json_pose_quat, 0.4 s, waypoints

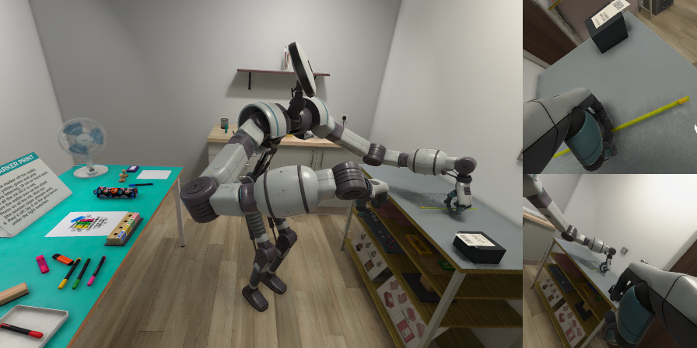R 637 -223 360, 9 36 -93, 24 90 37, 12, tips 24 35 133, 26 81 135, 9 54 93. L 806 534 124, -29 29 -91, -75 52 41, 0, tips 25 -48 133, 29 -65 136, 9 -55 79. Base. Camera 852 -1020 810, -62 67 -42, 72 69 5
{"right": {"position": [0.637, -0.223, 0.360], "rotation": [0.023, 0.128, 0.974, 0.187], "gripper": 0.012, "thumb": [0.024, 0.035, 0.133], "index": [0.026, 0.081, 0.135], "middle": [0.009, 0.054, 0.093]}, "left": {"position": [0.806, 0.534, 0.124], "rotation": [0.065, 0.445, -0.870, -0.201], "gripper": 0.000, "thumb": [0.025, -0.048, 0.133], "index": [0.029, -0.065, 0.136], "middle": [0.009, -0.055, 0.079]}, "base": [0.000, 0.000, 0.000]}

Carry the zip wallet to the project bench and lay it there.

{"right": {"rotation": [0.023, 0.128, 0.974, 0.188]}, "left": {"position": [0.808, 0.532, 0.117], "rotation": [0.067, 0.444, -0.869, -0.209], "thumb": [0.027, -0.056, 0.129], "index": [0.030, -0.057, 0.131]}}
